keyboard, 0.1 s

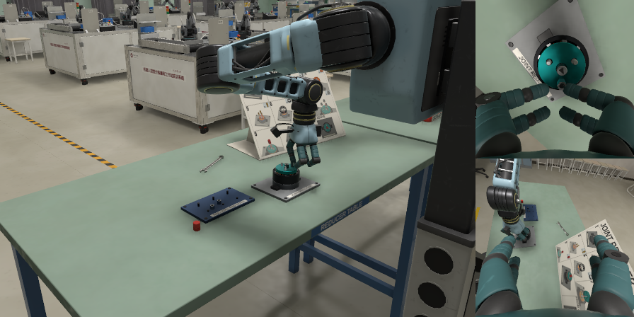R 260 181 1316, -76 57 -31, -51 -21 84, 112, tips 19 -66 131, 19 66 131, -19 66 131, -19 -66 131. L 175 468 1097, 0 100 0, -21 0 98, 16, tips 19 18 110, 19 -15 109, -19 -14 109, -19 14 109. Base. Camera 525, 0 37 93, 100 1 0

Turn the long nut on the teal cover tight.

R> s1 L> a1 w11 x5 thumb 0 -2 0
